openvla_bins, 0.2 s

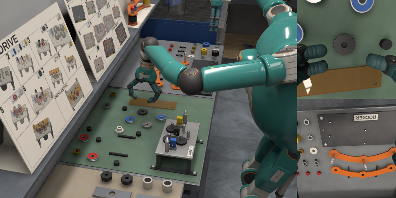R 312 -354 1880, 0 86 52, -22 50 -84, 126, tips 0 -75 146, 12 74 147, -12 74 147. L -24 5 1657, -13 91 38, -94 -24 26, 48, tips 0 34 132, 12 -31 131, -12 -31 131. Base. Camera 919, 0 -86 -52

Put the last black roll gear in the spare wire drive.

128 128 128 128 128 128 255 128 128 128 128 128 128 128 128 128 128 140 134 143 93 94 98 128 128 125 128 125 129 128 125 129 128 128 128
